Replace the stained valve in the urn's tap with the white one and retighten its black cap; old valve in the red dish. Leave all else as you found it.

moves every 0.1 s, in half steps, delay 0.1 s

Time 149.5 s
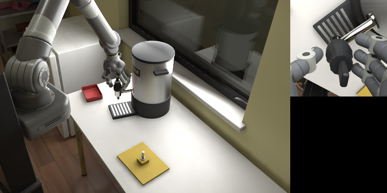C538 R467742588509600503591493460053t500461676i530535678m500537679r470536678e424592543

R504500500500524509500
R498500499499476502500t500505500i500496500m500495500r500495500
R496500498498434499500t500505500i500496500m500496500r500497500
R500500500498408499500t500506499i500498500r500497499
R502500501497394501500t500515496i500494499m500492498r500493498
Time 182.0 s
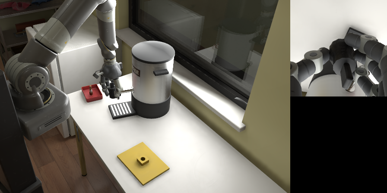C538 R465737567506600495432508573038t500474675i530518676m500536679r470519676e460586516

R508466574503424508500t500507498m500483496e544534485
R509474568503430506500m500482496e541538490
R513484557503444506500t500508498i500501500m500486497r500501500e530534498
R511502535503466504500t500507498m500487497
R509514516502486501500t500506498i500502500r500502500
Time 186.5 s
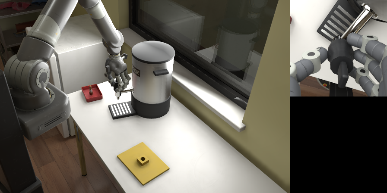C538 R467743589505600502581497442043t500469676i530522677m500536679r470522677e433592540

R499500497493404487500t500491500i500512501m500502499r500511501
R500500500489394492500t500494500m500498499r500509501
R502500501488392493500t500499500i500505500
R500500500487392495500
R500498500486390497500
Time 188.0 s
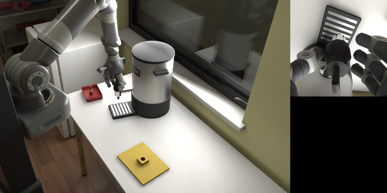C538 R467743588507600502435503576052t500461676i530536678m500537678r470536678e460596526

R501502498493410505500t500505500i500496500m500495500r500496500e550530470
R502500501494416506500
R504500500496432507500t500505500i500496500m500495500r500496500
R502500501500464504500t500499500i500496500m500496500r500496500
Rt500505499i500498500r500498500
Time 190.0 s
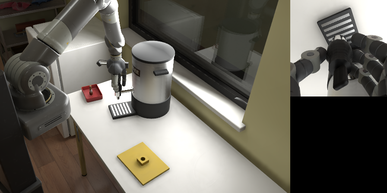C538 R468743588502600501521499598041t500469675i530529678m500533678r470528678e456595529

R497500501502610501500t500507499i500497500m500490498r500497499
R498500499503610499500t500507498
R498500499504610500500t500506499
R500500500504610502500t500504499m500492499r500501500
R500500500502610501500t500502500i500501500m500494499r500501500
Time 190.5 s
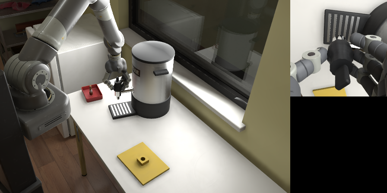C538 R467743588502600501596497528039t500470675i530526678m500533679r470525677e445593535

R500500500502606501500t500501500m500497500
R498500499502596501500t500500499m500501500
R498502499504562497500t500499500i500502500m500502500r500501500
R499502497504520493500t500497500i500503500m500503500r500503500
R499500497500470487500t500496500i500504500m500504500r500504500
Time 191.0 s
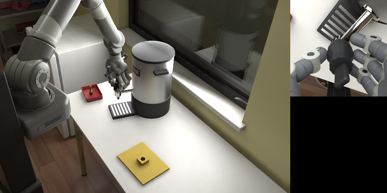C538 R467743589503600502581498442042t500469675i530527678m500535679r470526677e435593540

R499500497498426483500t500493500i500507500m500504499r500508500
R499500497494402486500t500494500m500500499
R501498498490394493500t500496500
R503498499487392495500i500502500r500503500e542498479
R502500501487392495500
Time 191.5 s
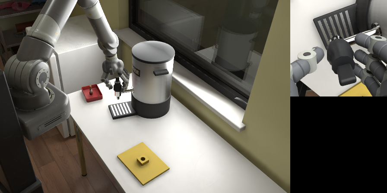C538 R467743588512599505599487506052t500462676i530535678m500537678r470535677e435591539

R499500502487390495500
R500500500486390497500
R500500500486392497500
R503500499487392495500
R500500500488396498500
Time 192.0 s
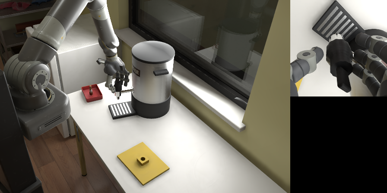C538 R467743588512599504541491591052t500462676i530536678m500537678r470536677e446592534

R500500500487402500500
R503500499487406502500
R501500498488410505500e559522470
R502500501491412504500
R502500501493410505500
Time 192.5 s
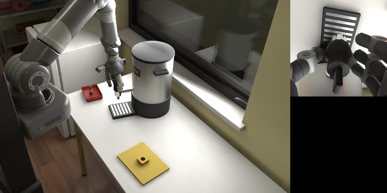C538 R468743588508600502449502586052t500462676i530536678m500537678r470536677e458595527

R500500500493408505500m500499500e549526472
R501502498495412504500t500505500i500496500m500495500r500496500e560536464
R504500500496418507500
R504500500496432507500i500496500m500495500
R499500502498462504500t500504500i500496500m500496500r500496500
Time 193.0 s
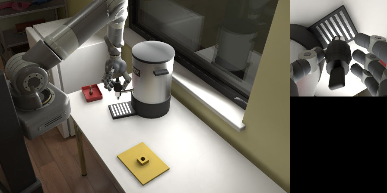C538 R468743588502600501402502518046t500464676i530533678m500533678r470534677e472603519

Rm500501500r500496501
Rt500507499m500497499r500498500
R500500500t500517495i500493499m500491498r500494499
R500500500500512500500t500523492i500490497m500487497r500491497e503504499
R498500499500548500500t500519493i500493498m500488497r500493498
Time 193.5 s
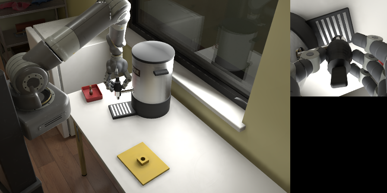C538 R468743588500600500400500502040t500469676i530528677m500532678r470529677e474604518

R496500498500584500500t500516495i500496499m500487497r500495499e478484516
R494500499500600500500t500510498i500501501m500488498r500501501e447466536
R496498500501604498500t500505499i500504502m500491499r500504502
R496498500501604498500t500503499m500492499r500505501
R496500500501604498500t500502499i500505501m500494499r500505501
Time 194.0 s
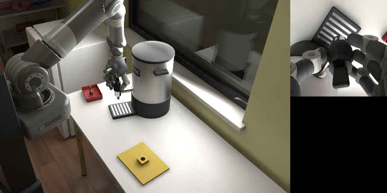C538 R468743588500600500428500569039t500470675i530523676m500533678r470523677e466599523

R498500499501606498500t500502500
R496500498501606498500t500501500i500503501m500495499r500503501
R498500499503606499500t500503499i500501500m500494499r500501500
R498500499503608499500t500504499m500493499
R498500499502610501500
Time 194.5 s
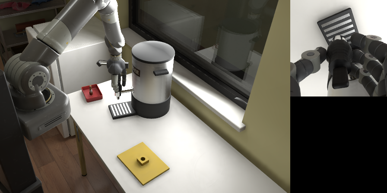C538 R468743588502600501521499598040t500469676i530528678m500532678r470529678e456595529

R497500501502612501500t500505499i500499500r500499500
R497500501503610499500m500492498
R498500499503610499500t500504499m500493498
R500500500504610502500t500503499
R500502500504610502500t500502500i500501500m500494499r500501500
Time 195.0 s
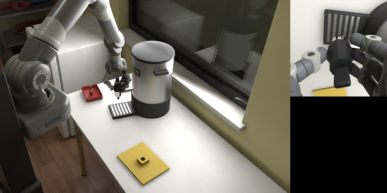C538 R467743588502600501596497527040t500470676i530527678m500533679r470528677e444593535

R500500500502604501500t500501500i500501500m500498500
R500500500502596501500t500499500m500501500
R498502499502562496500t500498500i500502500m500502500r500502500
R499500497502520492500t500497500i500503500m500503500r500503500
R499500497502470488500t500496500i500505500m500504500r500505500
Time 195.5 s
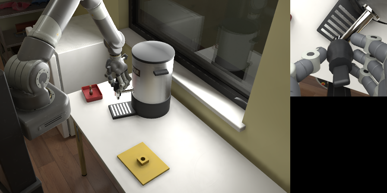C538 R467744588503600501582498442043t500468676i530528678m500534679r470529678e434593541

R501500498499426484500t500495500i500507500r500506500
R501500498494402486500t500495500m500500499
R500498500489394492500
R500500500487392495500e542498481
R502500501487390495500
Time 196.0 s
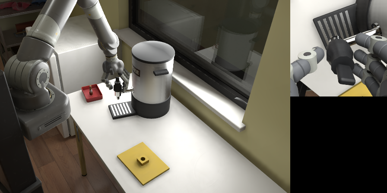C538 R468744588512599504599488506051t500462676i530535678m500537678r470535678e434591539

R500500500487392495500
R498498499486392497500
R500500500486392497500
R502500501487392495500
R500500500488396498500
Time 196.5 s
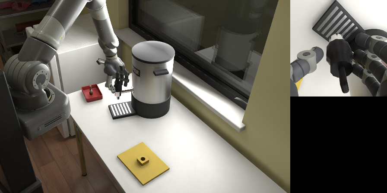C538 R468744588512599504541491591051t500462676i530536678m500536678r470536678e445592534

R500500500487402502500
R503500499489406503500
R503500499489410503500e555520473
R502500501491412504500
R502500501491412504500
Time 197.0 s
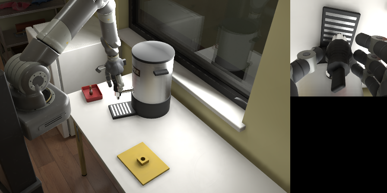C538 R468744588508600503449502586051t500462676i530536678m500536678r470536678e458595528

R500500500494408503500t500501500e542522477
R500502500494410506500t500505500i500496500m500495500r500496500e553532469
R504500500494416506500
R504500500496432507500t500505500i500496500r500496500e534526479
R500500500498464504500t500504500i500496500m500500501r500496500
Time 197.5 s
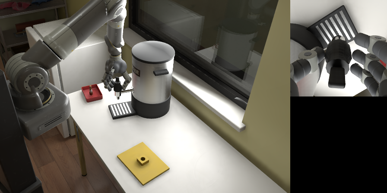C538 R468744588502600500402502517045t500465676i530533678m500533678r470533678e470602521

Rt500506499i500498500m500497500r500498500
Rt500516496i500493499m500491498r500493499
Rt500524491i500489497m500486496r500489497
R498500499500516500500t500519493i500492498m500489497r500493498
R496500500500554500500t500515495i500495499m500487497r500495499
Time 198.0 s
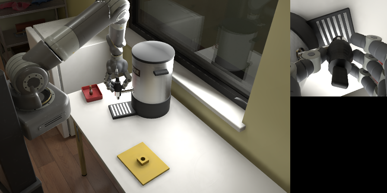C538 R469744588501600500400501501039t500471675i530525677m500533678r470525677e473604519

R494500499500584500500t500509498i500501501m500489498r500501501e475484516
R494498499500598500500t500505499i500504502m500491499r500503502e463476523
R496498500501602498500t500503500i500505502m500492499r500505502
R496500500501602498500t500503499i500505501m500493499r500505501
R496500500501602498500t500502499m500494499
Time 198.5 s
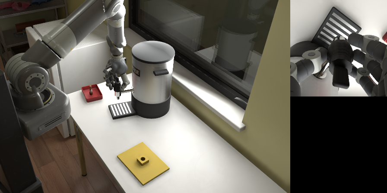C538 R468744588500600500428500569039t500470676i530524677m500533678r470524677e466600523

R498500499501604498500t500502499i500503500m500495499r500503500
R498500499503604499500t500501500
R498500499503608499500t500503499
R498500499503610499500t500505499i500499500m500493499r500499500
R497500501503610499500t500507499i500498500r500498500
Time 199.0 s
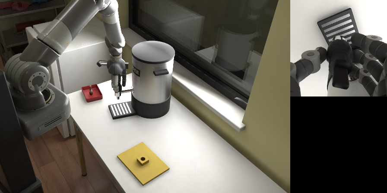C538 R468744588501600501521499598041t500469676i530528678m500533679r470528677e456596529

R498500499503610499500m500492499
R500500500502610501500t500505499m500493499
R499500502504610502500t500503499
R500502500504610500500t500501499i500501500m500493498r500501500e466496518
R500500500502610501500m500495498
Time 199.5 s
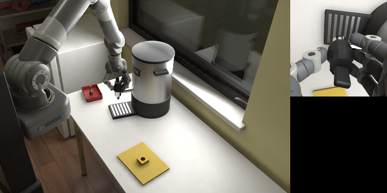C538 R467744588502600501596498528040t500470676i530526677m500533679r470527677e445593535

R500500500502604501500t500501500m500498500
R500502500502596501500t500499500m500502500
R498500499502562496500t500498500i500502500m500503500r500502500
R498500499502518492500t500497500i500504500m500504500r500504500
R501500498502470488500t500494500i500507500m500506500r500507500
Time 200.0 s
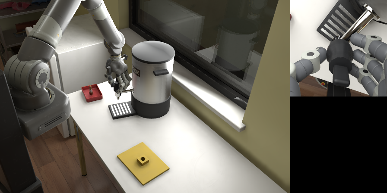C538 R467744588503600501582498442043t500468676i530528678m500535679r470528677e435593540

R501500498499428484500t500494500i500507500m500503500r500506500
R499500497494404486500m500500499r500505500
R498500499489392492500m500498499
R500500500487390495500
R502498501487392495500m500499500e545500479
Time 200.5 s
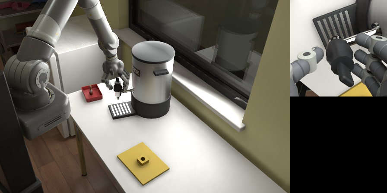C538 R467744588512599504599488507052t500462676i530536678m500537678r470535678e435591539

R500498500487392495500
R500500500486392497500
R500500500486392497500
R503500499487392495500
R501500498488396498500
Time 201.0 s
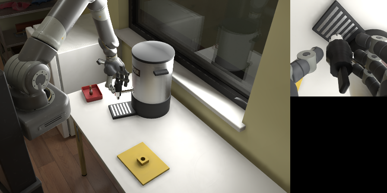C538 R468744588512599504541491591052t500462676i530536678m500537678r470536678e446592534

R500500500487402502500
R502500501487406502500
R503502499489410503500e552520473
R500500500491412504500
R502500501493412505500
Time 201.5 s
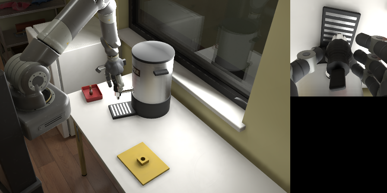C538 R468744588508600502449502586052t500462676i530536678m500537678r470536678e459596527

R500502500493410505500t500501500m500499500e545526474
R501500498494412503500t500505500i500496500m500495500r500496500e557536465
R504500500494418506500
R504500500496432507500t500505500i500496500m500495500r500496500
R500500500498462504500t500504500i500496500m500496500r500496500
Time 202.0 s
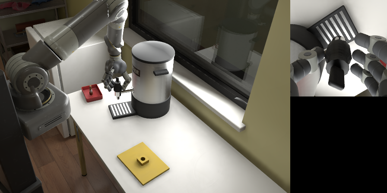C538 R468744588502600500402502519045t500465676i530533678m500533678r470533678e472604520

R500500500499488502500t500502499i500500501m500499499r500500501
Rt500512496i500495499m500494498r500495499
Rt500522493i500491498m500489497r500491498
R500500500500514500500t500523492i500489497m500487497r500489497
R497498501500550500500t500521493i500491498m500484496r500491498
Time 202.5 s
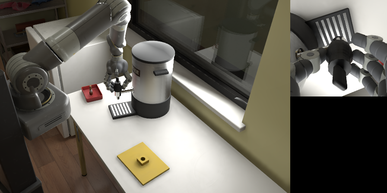C538 R469744588500600499400500501039t500470675i530527677m500532678r470527677e474605518

R494498499501582498500t500516495i500496499m500485497r500496499
R494500499501598498500t500511497i500501501m500488498r500501501e452466531
R496498500501604498500t500505499i500505502m500490499r500505502
R495498502501606498500t500503500i500506502m500492499r500506502
R497500501501604498500t500501500i500506501m500493499r500506501
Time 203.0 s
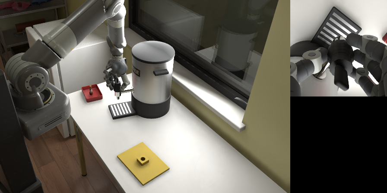C538 R469744588500600500427500569039t500471675i530522676m500533678r470522676e466600523

R498500499501604498500i500505501m500494499r500505501
R497500501501606498500t500501500m500495499
R498500499503608499500
R498500499503610499500
R498502499503610499500
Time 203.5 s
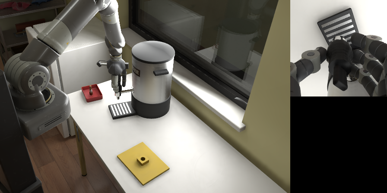C538 R468744588501600500521499598041t500469676i530528678m500533678r470528678e456596529

R498502499503610499500
R498500499504610502500
R500500500504610502500
R500500500502610501500
R500500500503610499500m500495499
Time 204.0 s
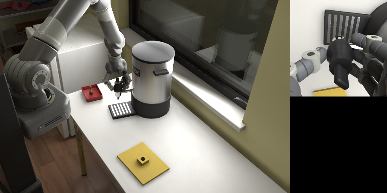C538 R468744588502600501596498527041t500469676i530528678m500533679r470528678e446594535

R500502500503604499500t500501500m500498500
R500500500502594501500t500499500m500501500
R500500500504562497500t500498500i500502500m500502500r500502500
R499502497504520493500t500497500i500504500m500503500r500504500
R499500497500470487500t500496500i500505500m500504500r500505500
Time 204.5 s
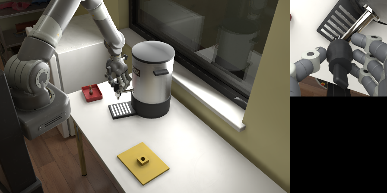C538 R468744588503600502582499442043t500468676i530529678m500534679r470529678e435593540

R499500497498428483500t500494500i500506500r500506500
R498500499494404486500m500501499
R500500500490392493500m500499499
R503500499487390495500
R502500501487392495500
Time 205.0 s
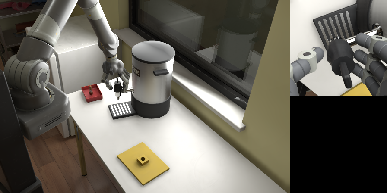C538 R467744588512599505599488506052t500462676i530536678m500537678r470536678e435592539

R499498502487392495500
R500498500487392495500e545504479
R501500498486392497500
R503500499486392497500
R500500500488396498500
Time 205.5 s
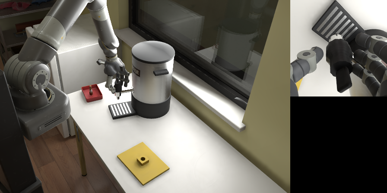C538 R468744588512599504541491591052t500461676i530536678m500536678r470536678e446592534

R498500499488402501500
R502500501487406502500
R504500500489410503500
R502502501491412504500e553522472
R500500500491410504500
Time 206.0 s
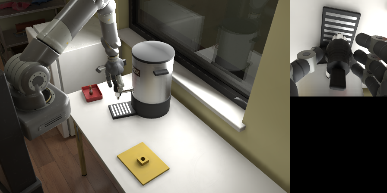C538 R468744588508600502449502586052t500461676i530536678m500536678r470536678e458596528

R501500498494408503500t500501500
R502500501494412506500t500506500i500495500m500495500r500495500e550530470
R502500501494416506500
R504500500496432507500t500506500
R500500500498464504500t500501499i500501500m500500501r500501500
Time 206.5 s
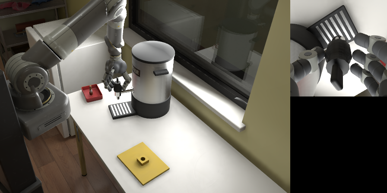C538 R468744588502600500402502517045t500465676i530533678m500533678r470533678e471603521

Rt500506499i500498500m500497500r500498500
Rt500515495i500493498m500492498r500493498
Rt500523492i500488497m500488496r500488497
R500500500500516500500t500520493m500489497r500491498e504504497
R496500500500552500500t500517495i500495499m500487497
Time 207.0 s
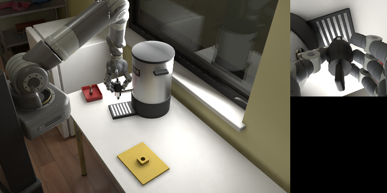C538 R469744588501600500400501502039t500471675i530526676m500533678r470526676e472604520

R494498499500584500500t500511497i500500501m500488498r500500501e475482516
R494498499500598500500t500507499i500503502m500491499r500503502e461474527
R496500500500602500500t500504499i500505501m500492499r500504501
R496500500501604498500t500502499i500505501m500494499r500504501
R497500501502604496500t500501500i500504501m500495499r500504501
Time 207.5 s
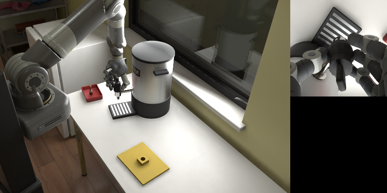C538 R469744588500600499428500569039t500471675i530524677m500533678r470524677e467601523

R497500501504604497500t500501500i500503501r500504501
R497500501503604499500m500496500
R498500499503606499500m500495499
R498500499503610499500
R500500500502610501500
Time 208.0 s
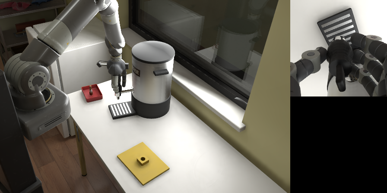C538 R468744588502600501521499598041t500469676i530528678m500533679r470528678e456596529

R500502500502610501500
R500502500503612499500
R500500500503612499500
R500500500504610500500
R500500500504608500500m500496499e467498516
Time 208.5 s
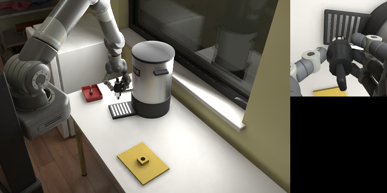C538 R468745588502600501596498527040t500469676i530528678m500533678r470529678e445594536

R500500500502604501500t500501500m500499500
R500500500502596501500t500499500m500501500
R501500498504562497500t500498500i500502500m500502500r500502500
R499500497504518493500t500497500i500504500m500503500r500504500
R501500498500470487500t500496500i500505500m500504500r500505500
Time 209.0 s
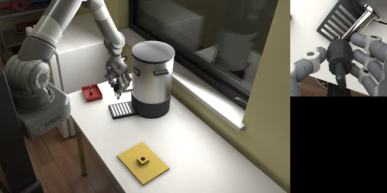C538 R468745588503600502582499442043t500468676i530528678m500534679r470529678e437594540

R501502498498428483500t500494500i500506500r500506500
R498502499494404486500m500500499
R498500499491392491500i500503500
R500500500487390495500t500499500m500499500
R502498501487390495500
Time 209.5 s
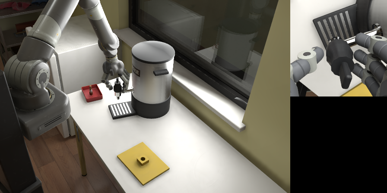C538 R468745588512599505599488506051t500462676i530535678m500536678r470536678e436592539

R500500500487390495500
R500500500487392495500
R500500500486392497500e544506480
R500500500486392497500
R503500499488396498500
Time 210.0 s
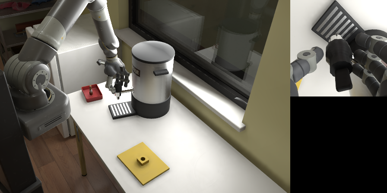C538 R468745588512599504541491591052t500462676i530536678m500537678r470536678e446592534

R500500500487402500500
R500500500487406502500
R502500501489410503500e557522469
R503500499491412504500
R503500499493412505500
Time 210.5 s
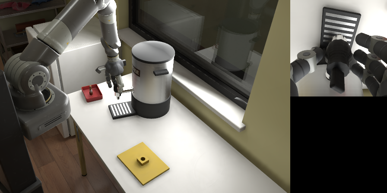C538 R468745588508600502449502586052t500462676i530536678m500537678r470536678e459597528

R500500500493410505500t500501500m500499500r500499500e545526474
R500500500494412503500t500510500i500491500m500490500r500491500e557536465
R504500500496418507500t500512500i500489500m500488500r500488500
R504500500496432507500t500512500i500488500m500488500r500488500
R501500503498462504500t500505498i500500499m500495498r500500499
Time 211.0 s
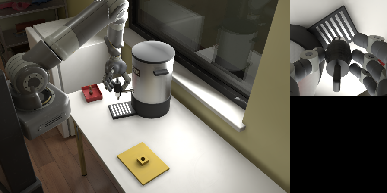C538 R468745588502600500402502518042t500467676i530529678m500532679r470529678e473604519

R499502502t500515494i500498498m500489496r500498498
Rt500525489i500493496m500483493r500493496
Rt500525490m500482494r500491497
R497498501500508500500t500526490i500491498m500477494r500491498
R496498500500534500500t500524491m500475494
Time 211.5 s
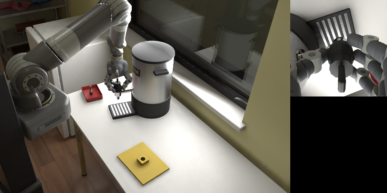C538 R469745588500600499400500502039t500472675i530520674m500535678r470520675e474606518

R496498500500560500500t500524491i500496500m500473493r500495499
R496498500500574500500
R496498500501580498500
R496498500501582498500e484486509
R497498501501582498500
